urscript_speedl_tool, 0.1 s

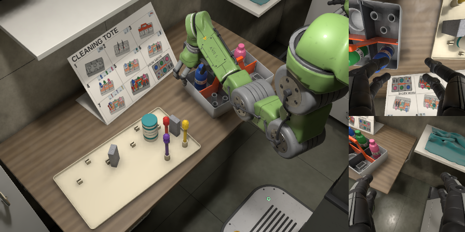R 573 945 1201, -64 67 38, 36 -18 91, 126, tips 18 -74 147, 18 74 147, -18 74 147, -18 -74 147. L 52 1031 965, -8 99 11, -77 1 -64, 68, tips 19 42 147, 18 -42 146, -18 -42 147, -18 41 147. Base. Camera 1204, 0 80 60, 100 1 0

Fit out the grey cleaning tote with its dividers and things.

speedl(in_tool([0.000, 0.000, 0.000, 0.00, 0.00, 0.00]), a=5) # right
rq_move(0) # right
set_thumb([0.000, 0.000, 0.000]) # right
set_index([0.000, 0.000, 0.000]) # right
set_middle([0.000, 0.000, 0.000]) # right
set_ring([0.000, 0.000, 0.000]) # right
speedl(in_tool([0.030, 0.217, 0.017, -0.04, -0.14, -0.09]), a=5) # left
rq_move(117) # left
set_thumb([0.000, 0.000, 0.000]) # left
set_index([0.000, 0.000, 0.000]) # left
set_middle([0.000, 0.000, 0.000]) # left
set_ring([0.000, 0.000, 0.000]) # left
set_base([0.000, 0.000, 0.00])
